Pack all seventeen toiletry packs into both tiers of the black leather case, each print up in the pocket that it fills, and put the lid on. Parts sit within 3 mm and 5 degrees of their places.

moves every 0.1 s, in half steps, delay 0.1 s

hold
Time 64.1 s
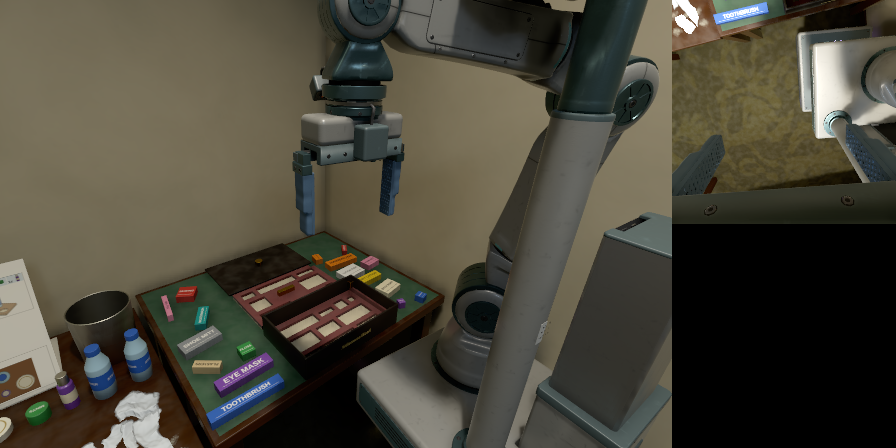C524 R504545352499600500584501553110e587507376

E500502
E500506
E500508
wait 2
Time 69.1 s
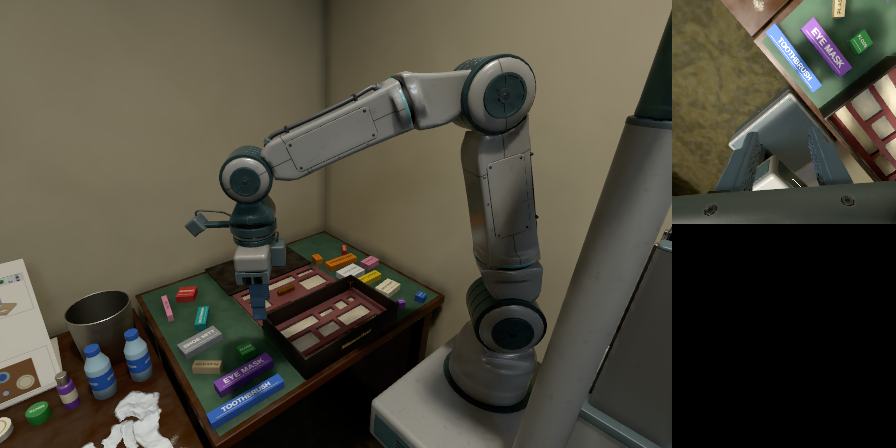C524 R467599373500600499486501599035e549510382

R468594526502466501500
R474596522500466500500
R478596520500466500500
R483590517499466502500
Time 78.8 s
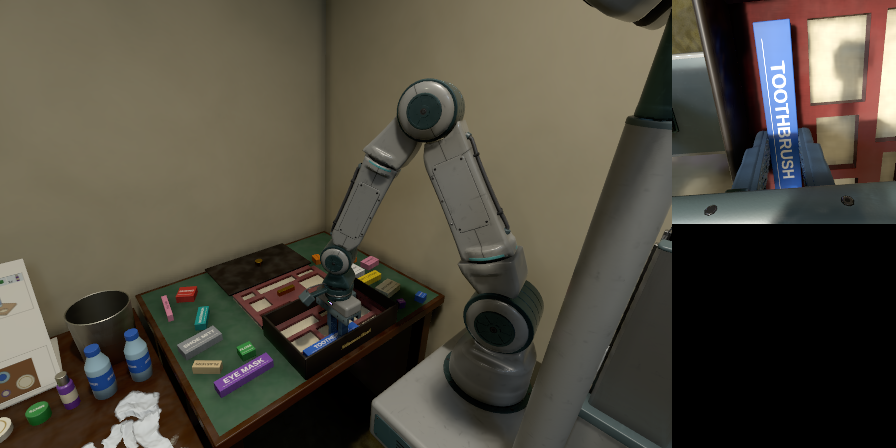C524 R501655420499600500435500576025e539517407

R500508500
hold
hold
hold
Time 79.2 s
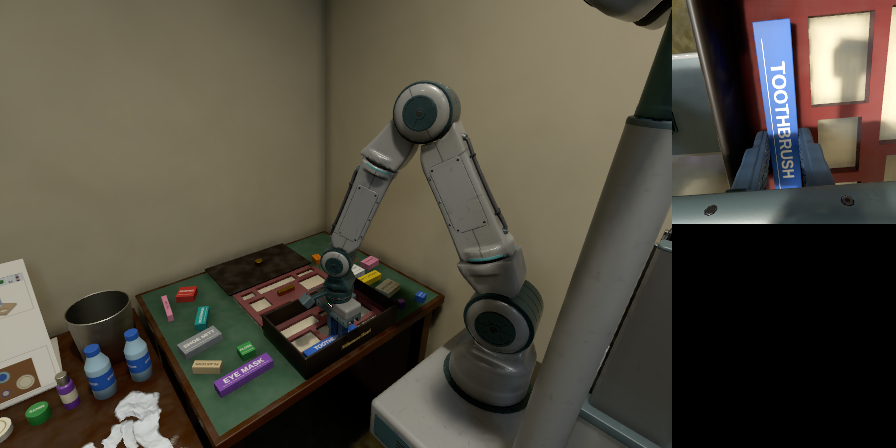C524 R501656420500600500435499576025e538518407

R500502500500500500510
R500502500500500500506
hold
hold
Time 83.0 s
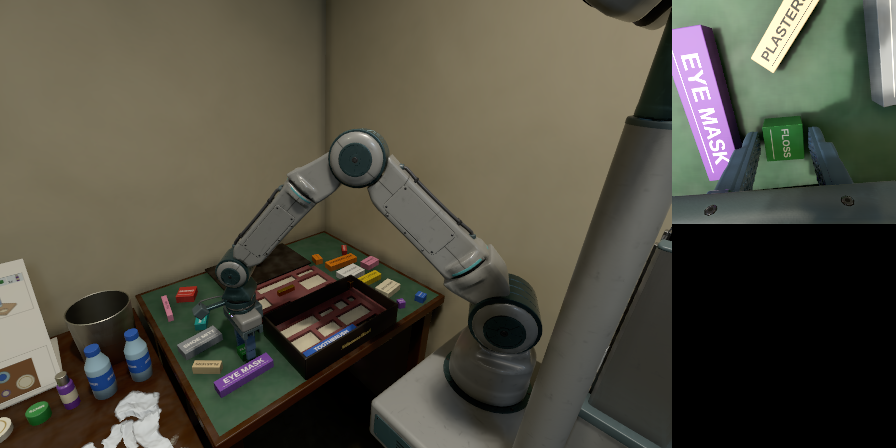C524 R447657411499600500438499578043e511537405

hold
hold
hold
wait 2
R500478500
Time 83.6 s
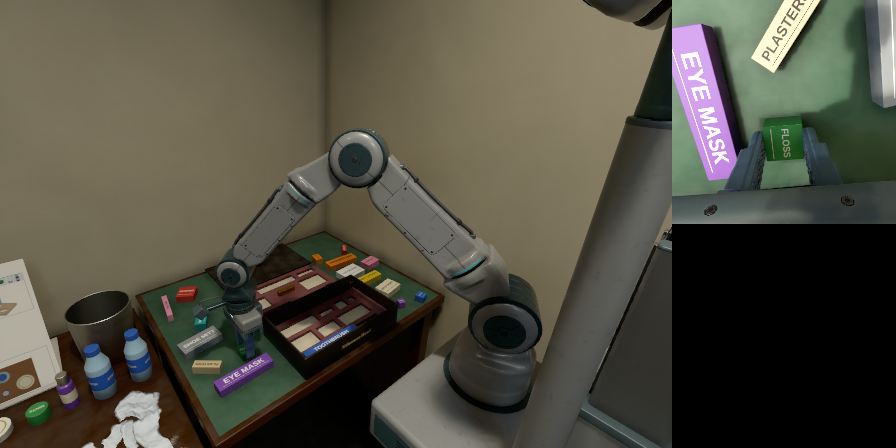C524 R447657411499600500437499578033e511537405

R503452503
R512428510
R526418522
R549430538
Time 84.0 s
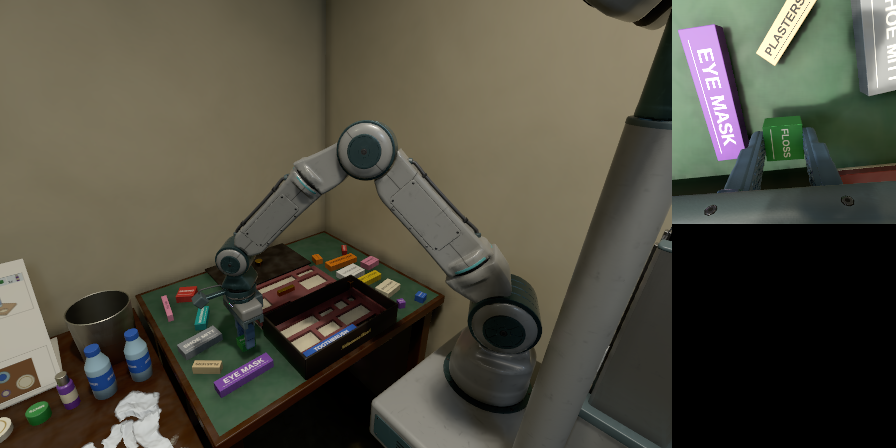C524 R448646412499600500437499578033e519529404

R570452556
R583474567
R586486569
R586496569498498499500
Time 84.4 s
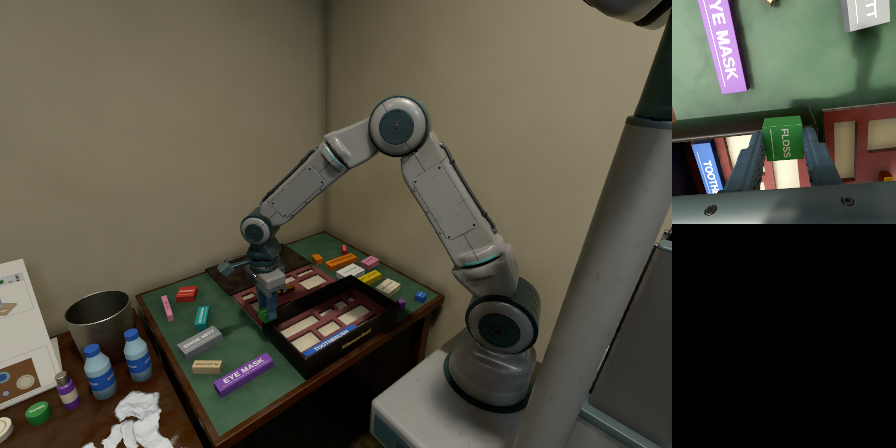C524 R461637423499600500437499578033e529523406

R586500569
R586502569
R585504566
R585510566501498498500
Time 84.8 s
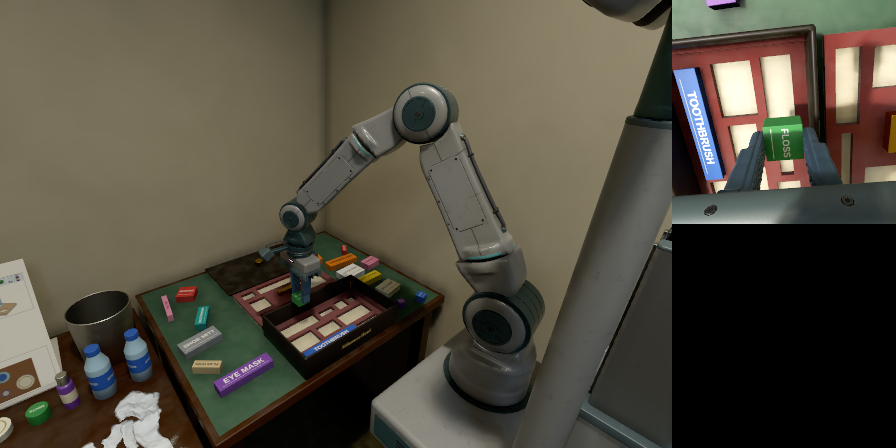C524 R482636440499600500436499577033e543518412

R584518568
R579532564
R569544555
R544550534
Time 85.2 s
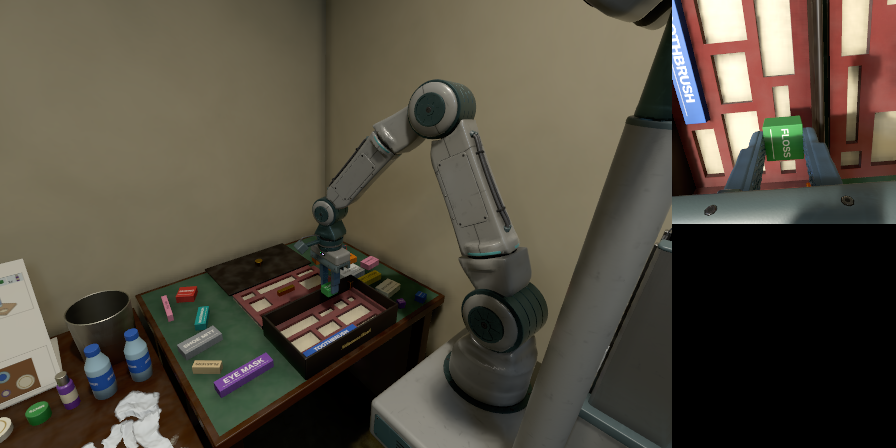C524 R500642454499600500436500577033e548519419

R520544517
R506528505
hold
hold
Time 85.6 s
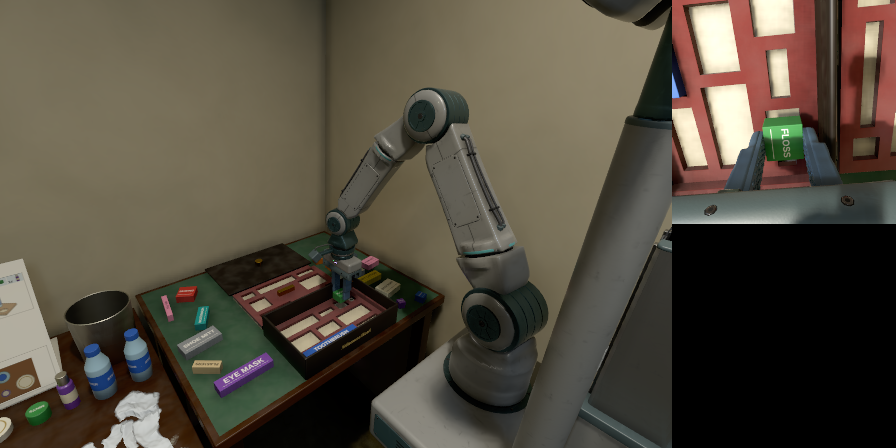C524 R504650458500600500436499577033e547522423

hold
hold
R500512500
R500524500e485510508
R500524500e485510508
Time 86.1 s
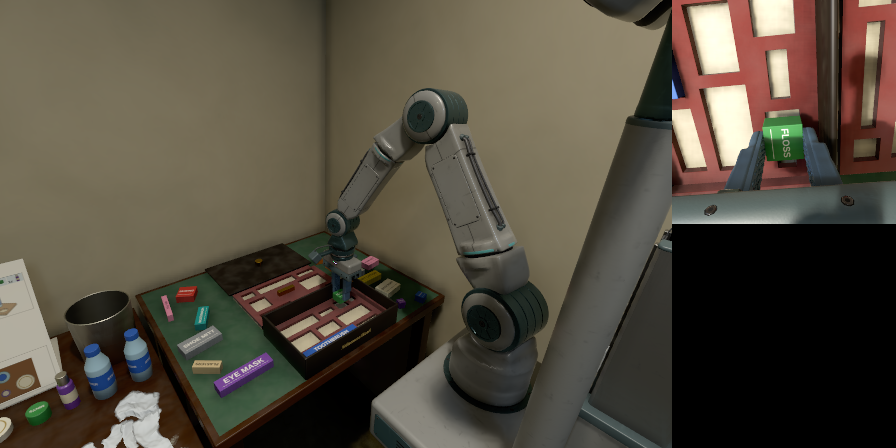C524 R504651458500600500436499577033e545523424

R502518501e489508507
R502514501
R500512500
hold
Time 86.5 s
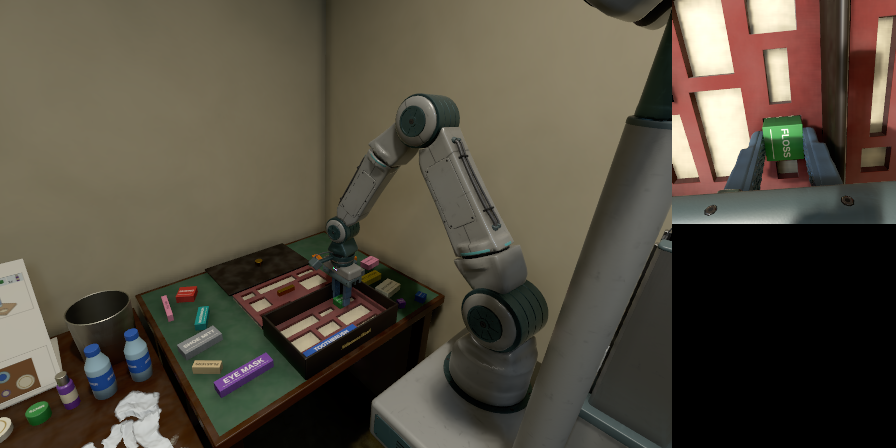C524 R504655458500600500436499577033e543524425

R500502500
hold
hold
R500500500500500500510
R500500500500500500506
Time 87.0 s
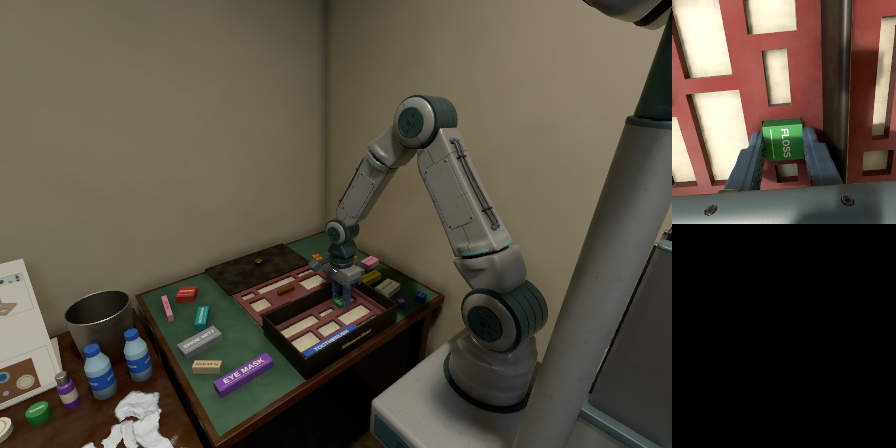C524 R504656458500600501436499577035e543525425

hold
hold
R500488500
R500466500
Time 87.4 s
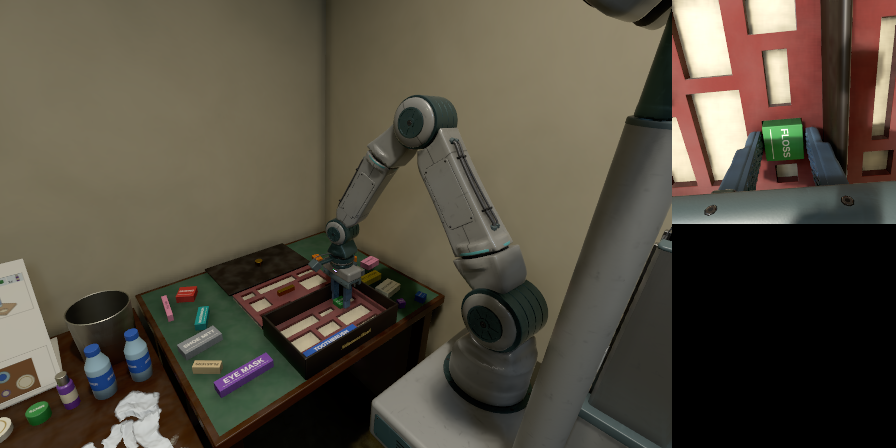C524 R504656458500600501436499577039e543525425

R502444504
R501426514
R500434537
R502460569500502500500
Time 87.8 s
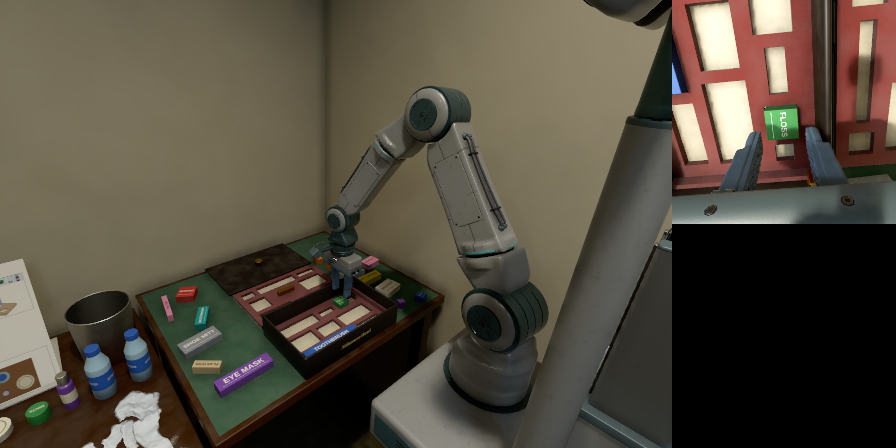C524 R504643460499600501436499577039e550519420

R501486595500504500500
R502496606
R502500609500504500506
R503502609
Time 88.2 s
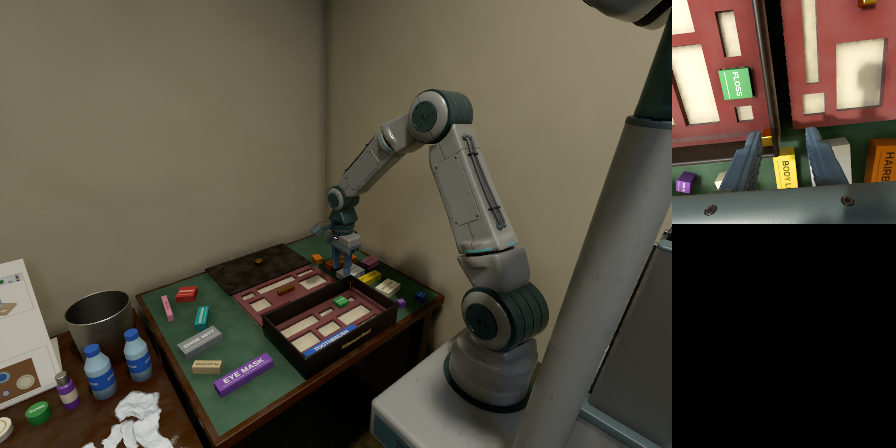C524 R505639477500600501437499578039e550523427

R503504609500504500500
R503506609
R502516606502504501500
R502530601
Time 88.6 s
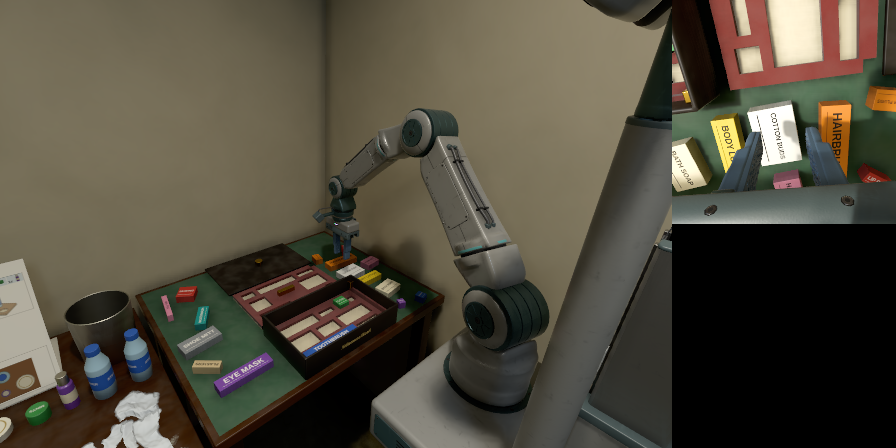C524 R505640504500600500439500580039e548537444

R501540579
R500546544501502498500
R500536516
R497516503502500501500
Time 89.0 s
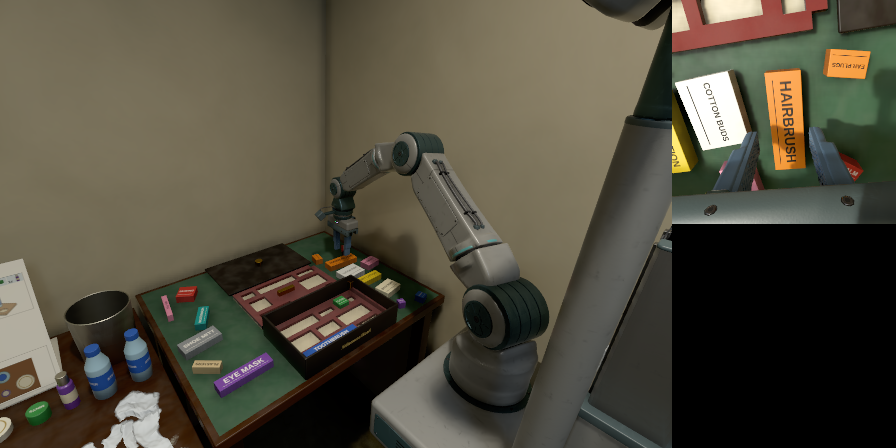C524 R506649518500600500441500581045e546548453

hold
hold
hold
hold
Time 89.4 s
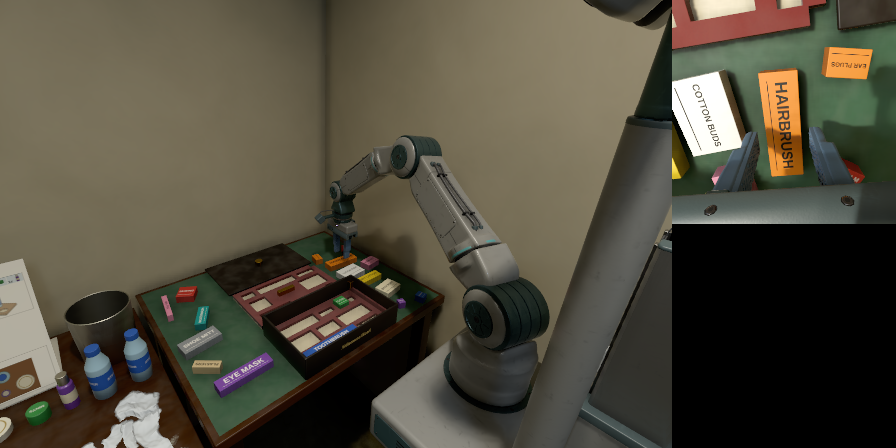C524 R505650518499600501441499580045e546548453

R501514498
R501528498
R501532498
R500526500
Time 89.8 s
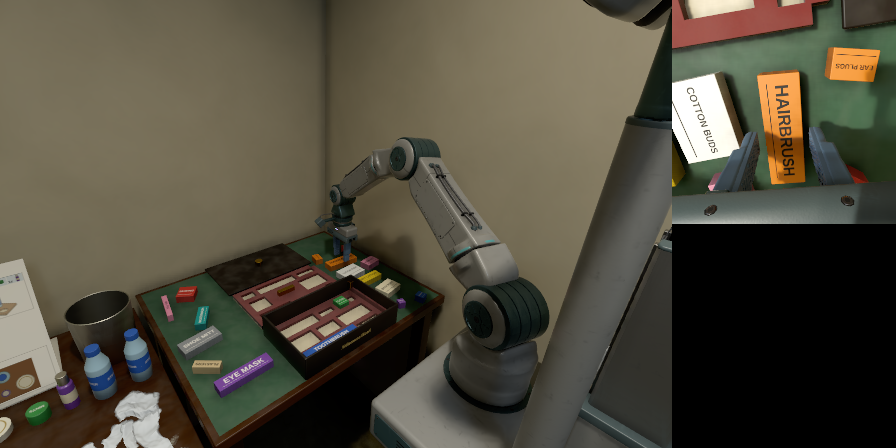C524 R505655518499600501441499581045e546550454

R500516500
R500508500
R500504500
hold
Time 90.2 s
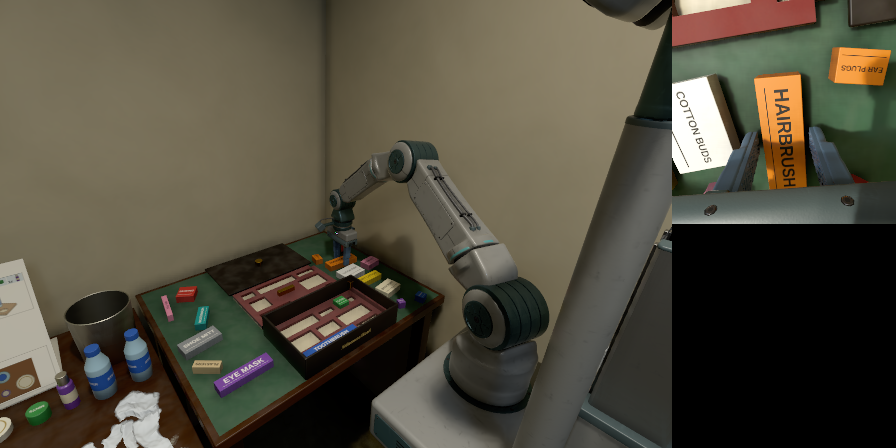C524 R505657518499600501441499581045e546551455

R500500500500500500482
hold
hold
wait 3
R500480500
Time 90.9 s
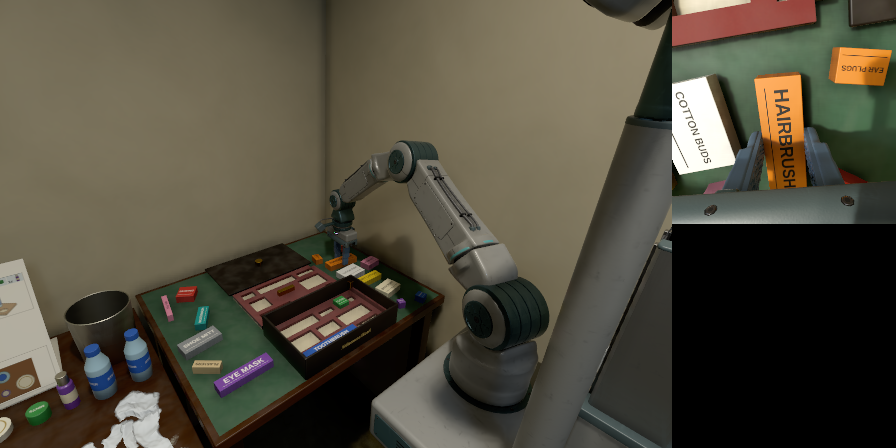C524 R505657518499600501441499581035e545551455

R498460493
R492438475
R483430455
R476436433500498500500
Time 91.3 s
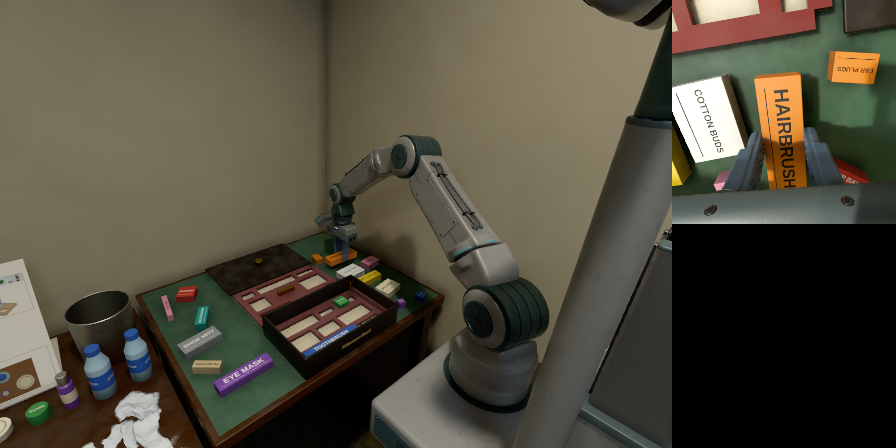C524 R504647515499600501441499581035e547543449

R473452417
R469466409498498499500
R467478405498498499500
R466486404498498499500
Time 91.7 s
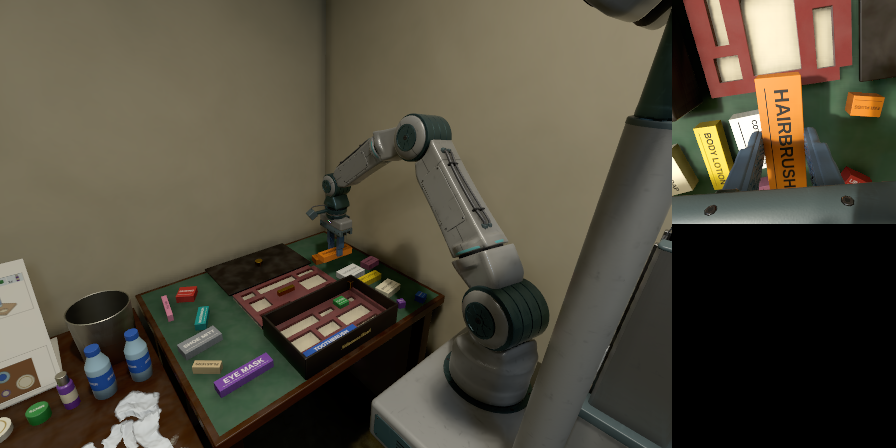C524 R498638497499600501440499580035e546531437

R466490404500498500500
R467496402500496500500
R467498402
R466498404497498500500
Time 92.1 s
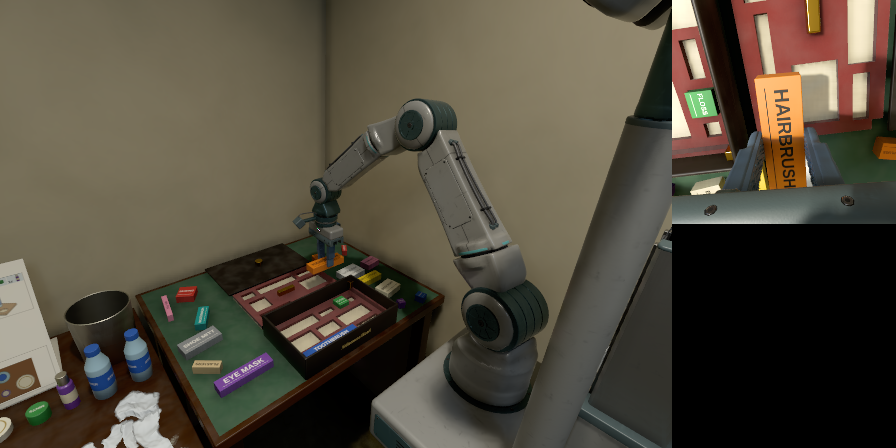C524 R492636478499600501438499579035e544526428

R466500404497498500500
R466500404500498500500
R467500402500498500500e483484452
R467502402
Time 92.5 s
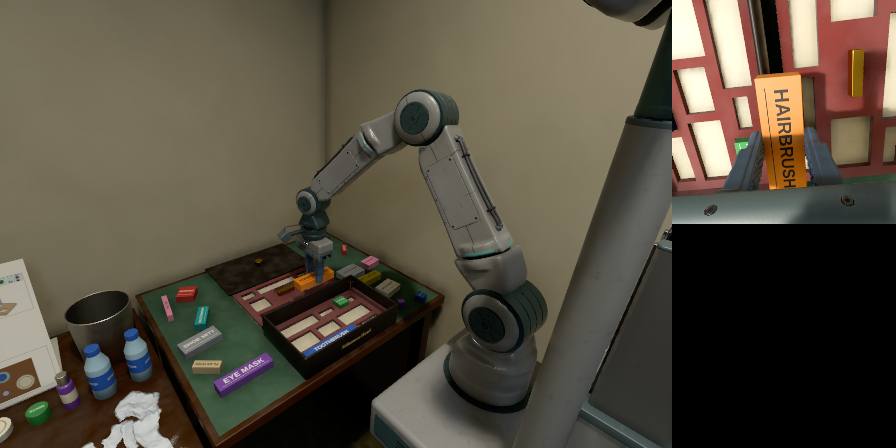C524 R483636454499600501437499578035e540521416

R468510408500498500500
R474534426500496500500
R481556448
R490558471
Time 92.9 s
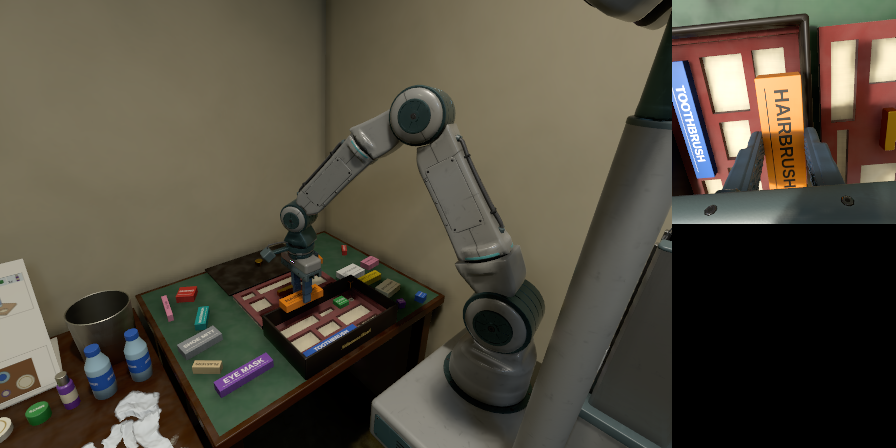C524 R477641436499600501435499576035e534522411

R498546490
R501526498
R500508500
hold
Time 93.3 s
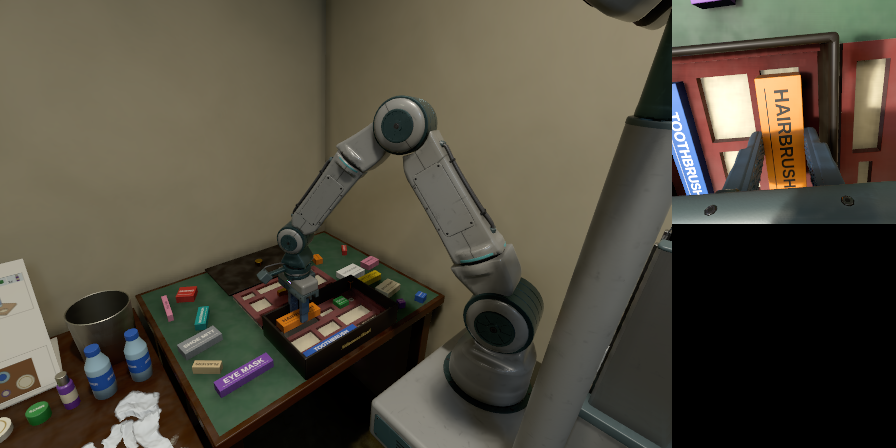C524 R476650433499600500435499576035e531524413

hold
R500512500
R500524500
R500526500
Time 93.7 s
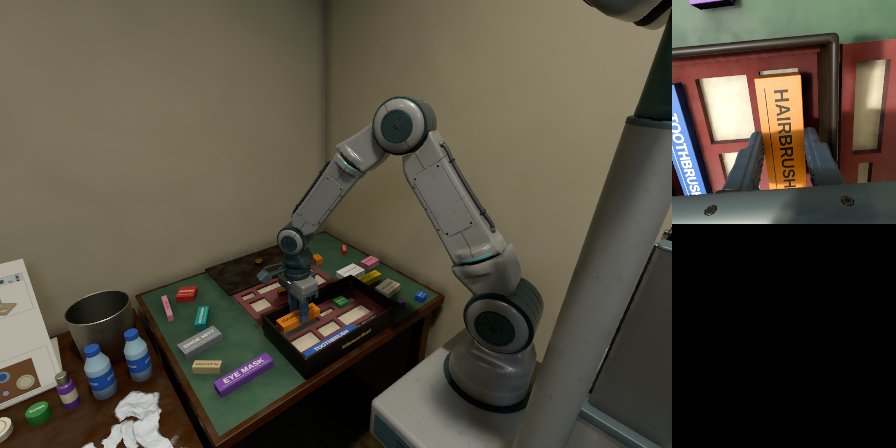C524 R476651433499600500435499576035e529526414

R500518500
R500512500
R500512500
hold
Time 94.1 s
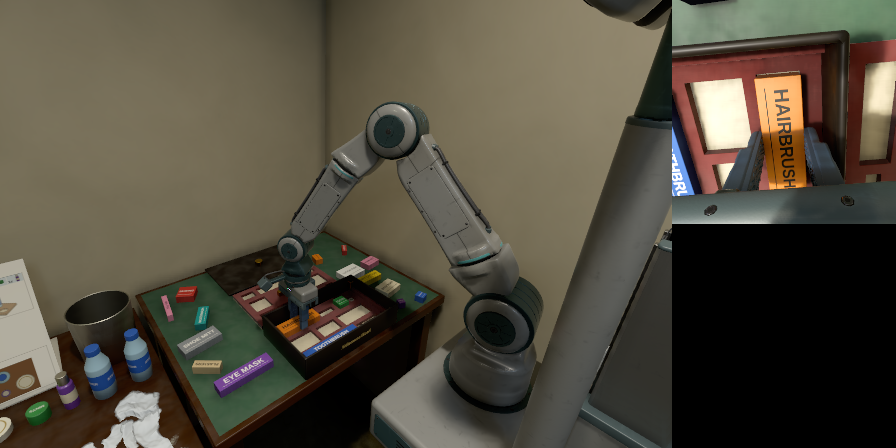C524 R476655433499600500435499576035e527527415

R500502500
hold
hold
R500500500500500500510
R500500500500500500505
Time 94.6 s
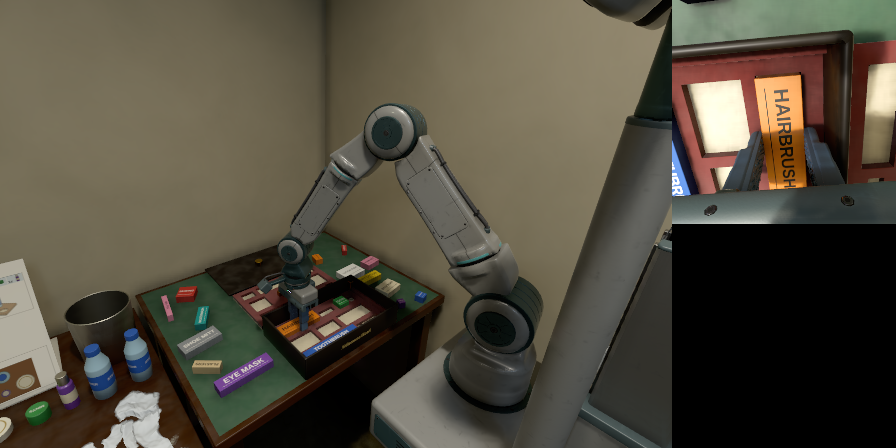C524 R476656433499600500435499576035e527528415

hold
hold
R500488500
R500468500
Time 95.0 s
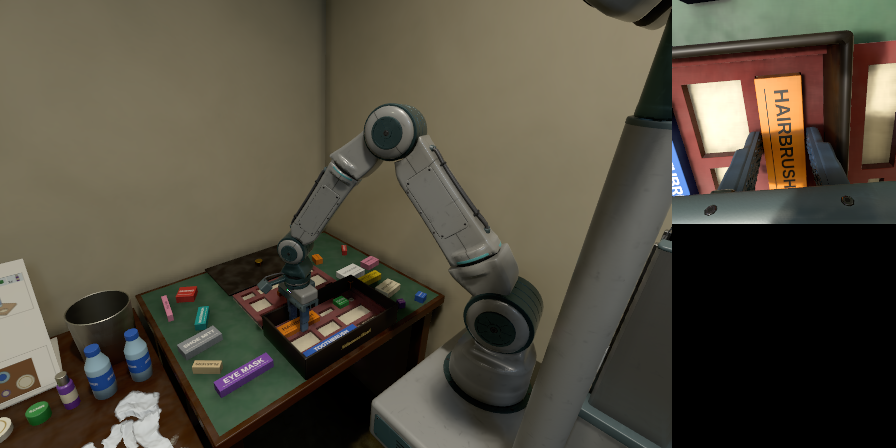C524 R476656433499600500435499576040e528527415

R499446502
R494430500500502500500
R472434502500506500500
R440452507500514500500
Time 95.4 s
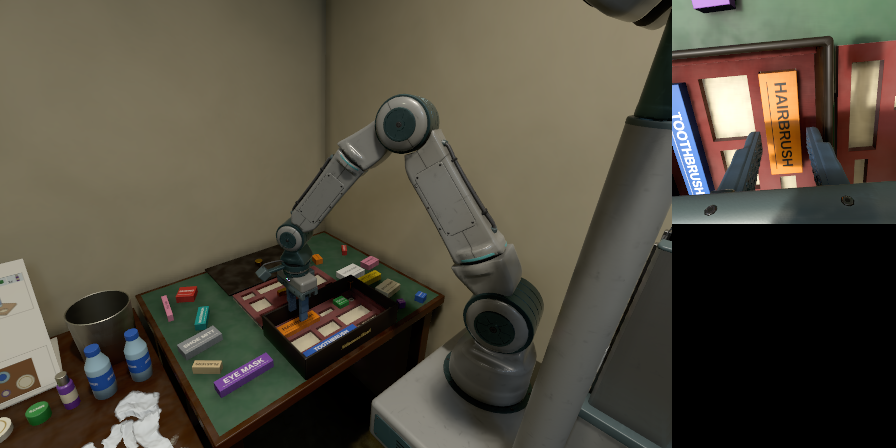C524 R475643433499600501436499577040e533522411

R413472511500518500515
R402486512500520500500
R399492512500522500516
R396496512500524500500
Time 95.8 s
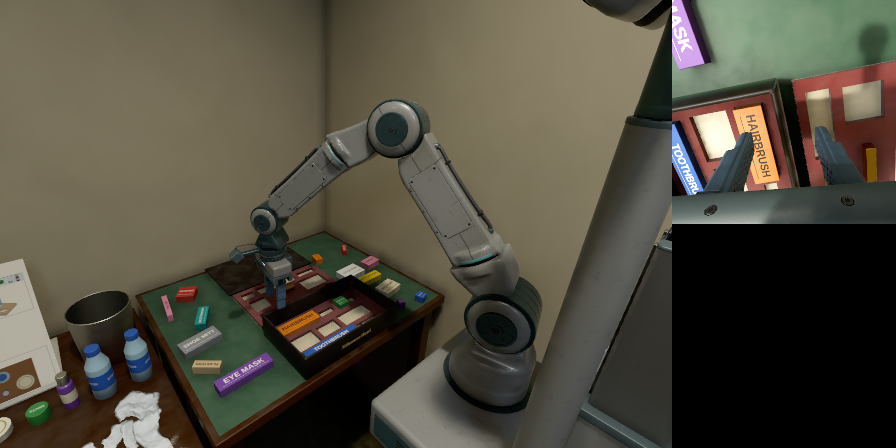C524 R456638435499600500447499585067e523529412

R396500512500524500515
R396502512500522500500
R396506512502522501500
R396512512502522501500
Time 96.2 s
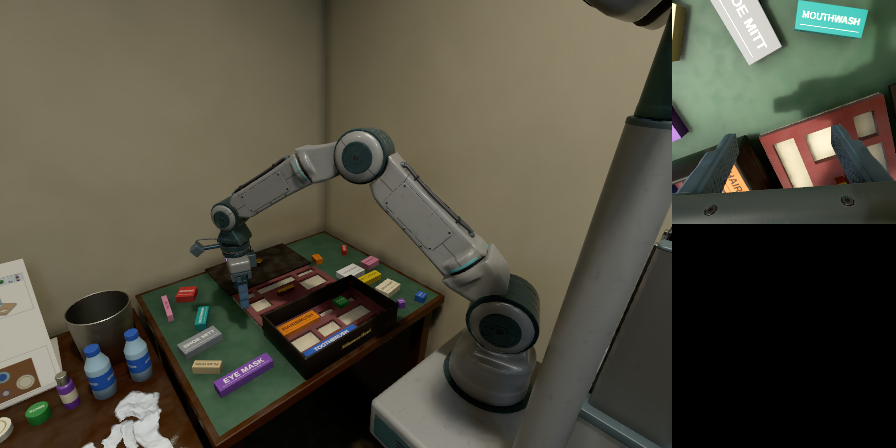C524 R433637438500600500463500593084e508544413

R402524512500520503500
R407538511500518503500
R431546507502514501500
R462548505502508501500
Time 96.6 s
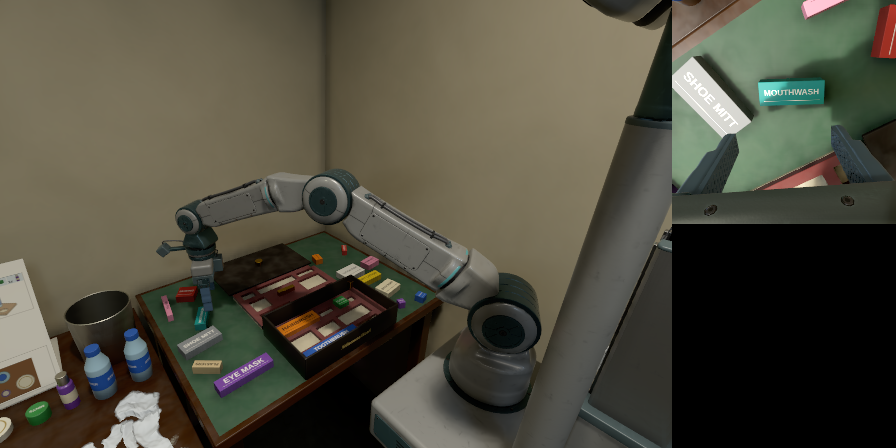C524 R413644440500600500477500597084e494568413

R487534503
R497516503
hold
hold
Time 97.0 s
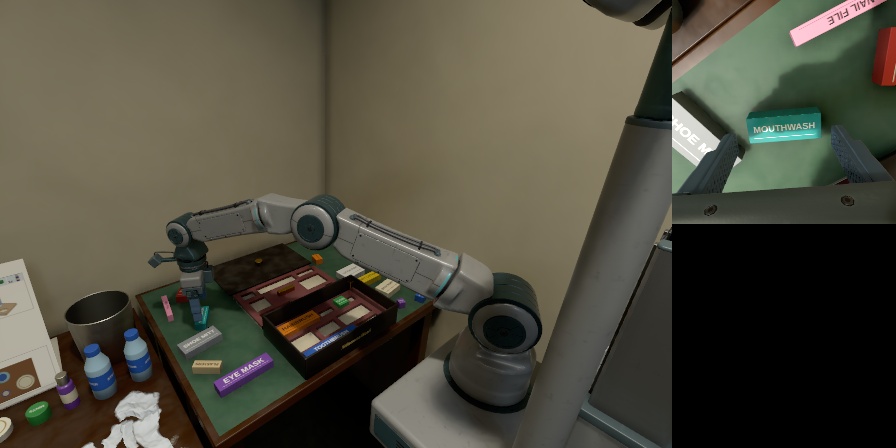C524 R410650440499600500479500598084e492572413

R500498500
hold
R500502500
R500514500
R500526500
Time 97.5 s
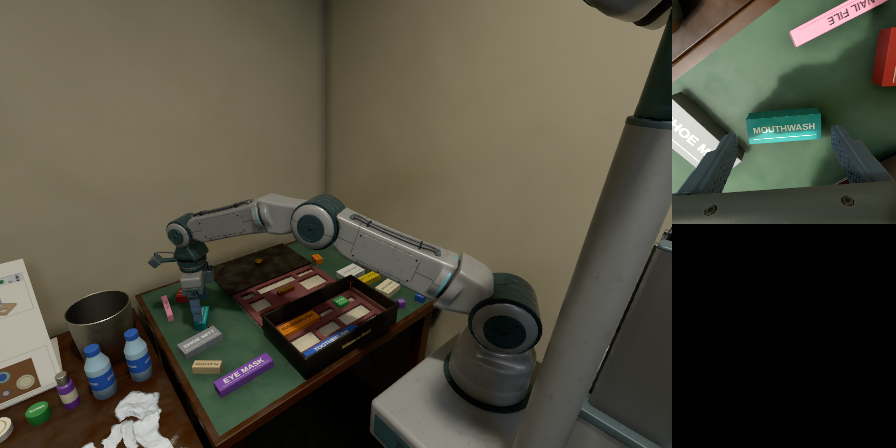C524 R410650440499600500479499598084e492572413

R500530500
R500526500
R500516500
R499508502
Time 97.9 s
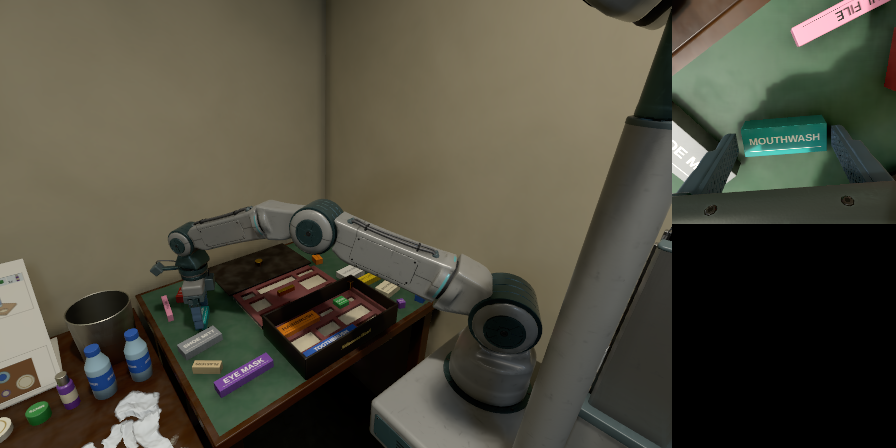C524 R410656440499600500479500598084e492575413

hold
hold
R500500500500500500482
hold
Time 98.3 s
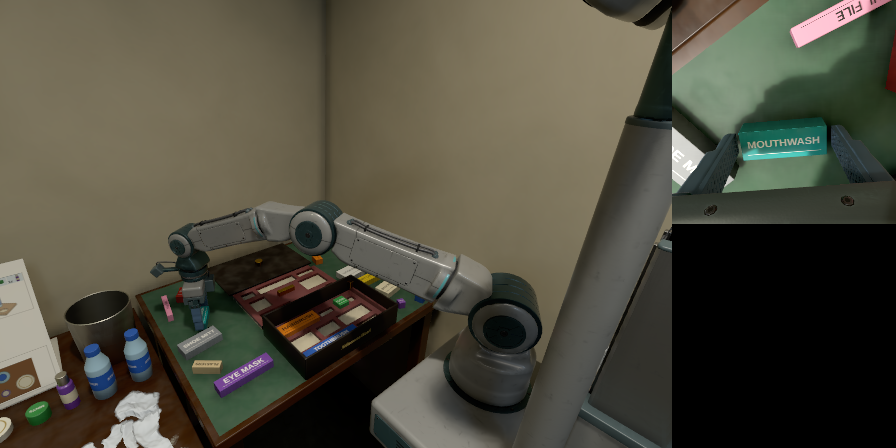C524 R410657440499600500479499598074e491576414

hold
hold
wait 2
R503480500500502500500
R510456501
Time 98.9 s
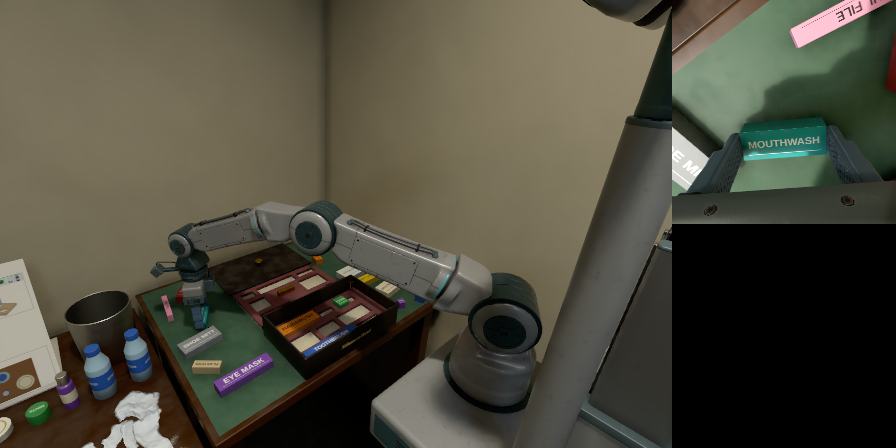C524 R410656440499600500480500598073e492575413

R531436500500508500500
R558430499498516499500
R582438498498522499500
R596456497500526500500
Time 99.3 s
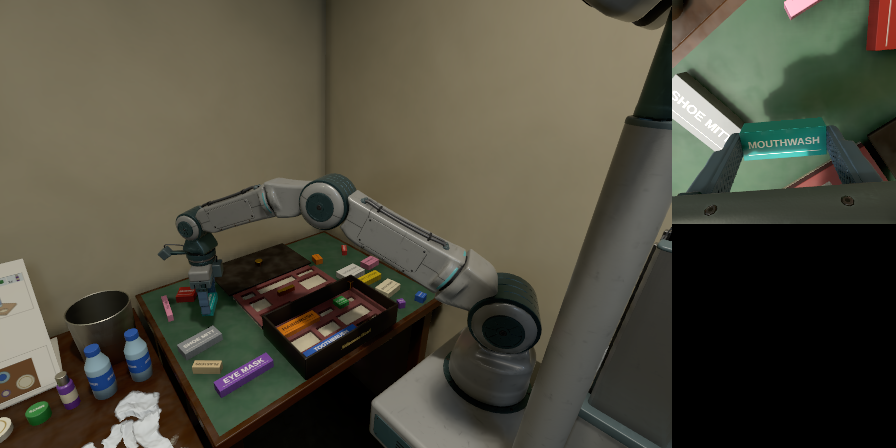C524 R419643440499600500488500599073e497561413

R605474499500528500500
R609482497498528499500
R609490497498530499500
R609496497498530499500
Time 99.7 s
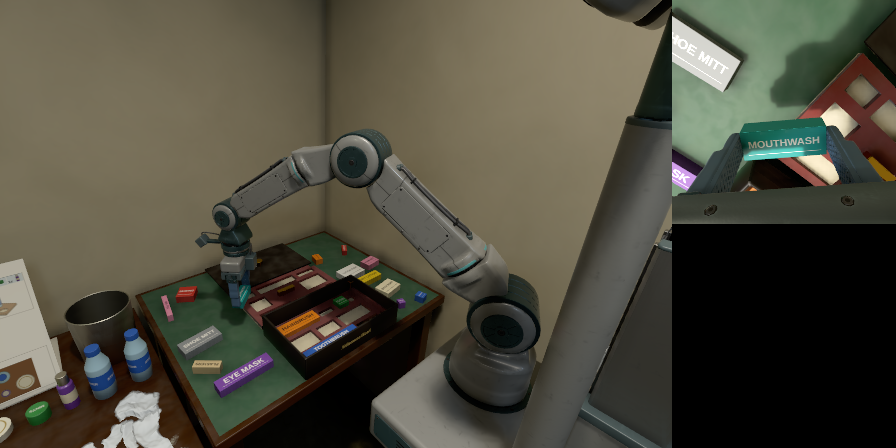C524 R444638440499600500512500599073e515535410

R609498497500530497500
R609498497500530497500e555450475
R609500497500528500500
R608500496500528500500
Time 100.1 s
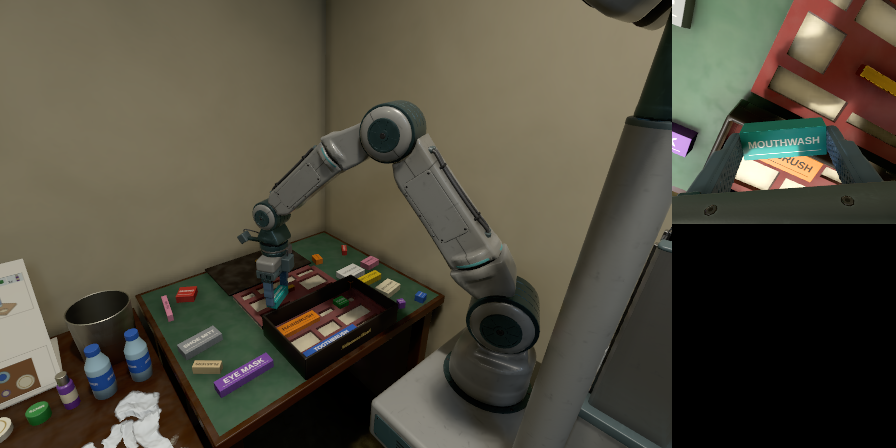C524 R468638439499600500533500594073e528523406

R608502499498530499500
R608504499498530499500
R609504497498528499500
R609506497501528498500
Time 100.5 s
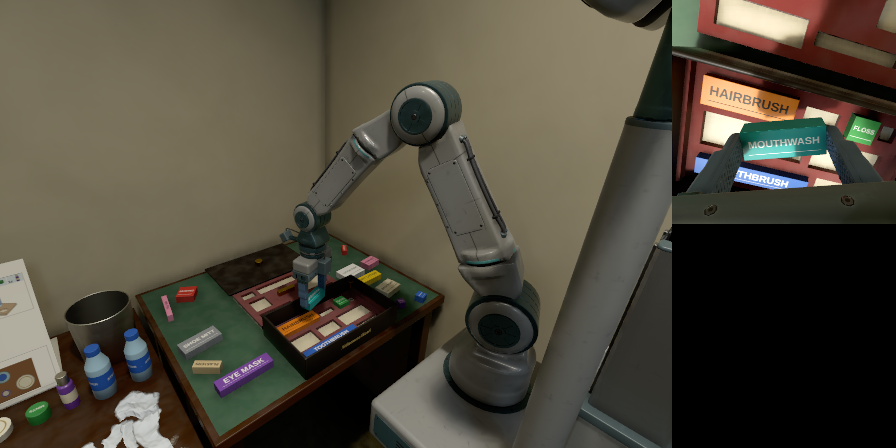C524 R489639439499600500551501586073e537518403

R608510496501530498500
R605516496498530499500
R602524497498528499500
R593532497500524500500
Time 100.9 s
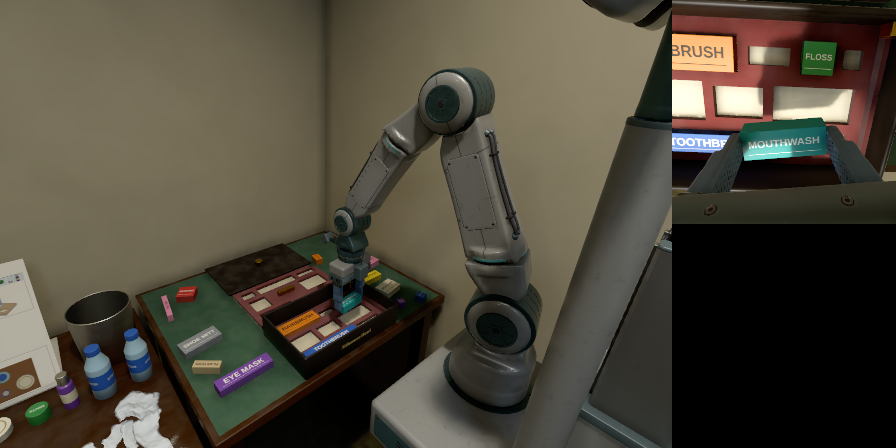C524 R512641439499600500569501573073e548513401

R564538499500516500500
R533538499501508498500
R510526501500504497500
R503508500
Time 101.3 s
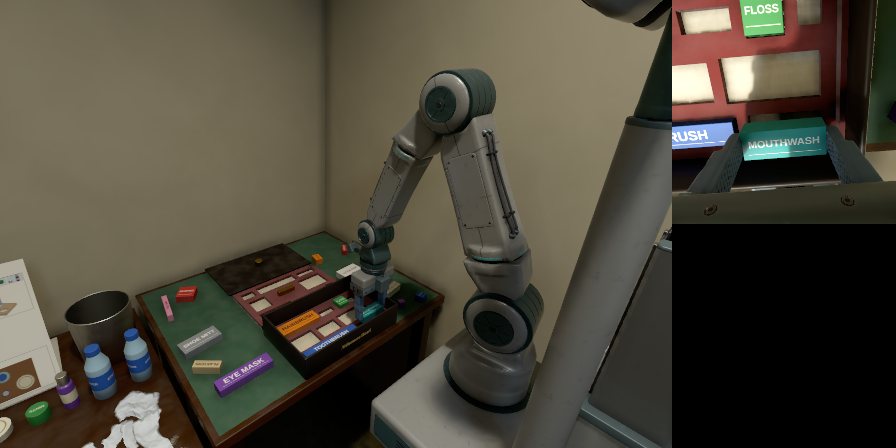C524 R524650439500600500576500565073e549513405

hold
hold
hold
hold
R500512500
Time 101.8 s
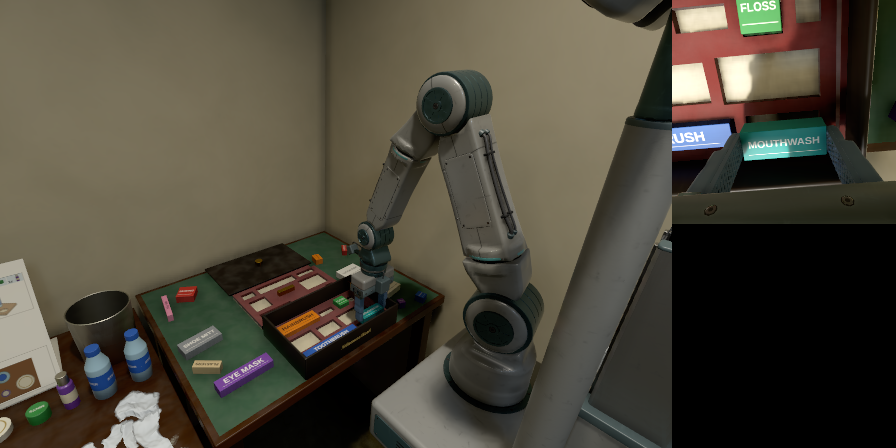C524 R524650439500600500576500565073e549513405

R500524500
R499524502
R500518500
R500514500
